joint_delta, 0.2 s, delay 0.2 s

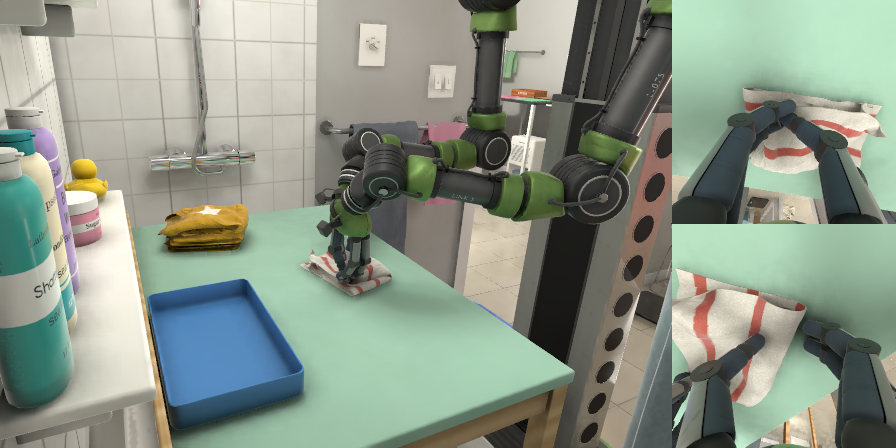R joints 2 -12 111 30 -69 136, 439 -174 819, 0 6 -100, -78 -63 -4, 42, tips 0 -30 146, 12 29 147, -12 29 147. L joints -26 9 90 31 -69 131, 505 -53 831, 2 -5 -100, 31 -95 5, 0, tips 0 1 145, 12 4 145, -12 -6 147. Torso joints 655. Base. Camera 890 697 1238, -41 -85 -34, -91 42 3

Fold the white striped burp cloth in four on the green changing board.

R500500499500501500500t500500500i500500500m500500500 L503499501501498498500t500470479i500520487m500526485 B500500500
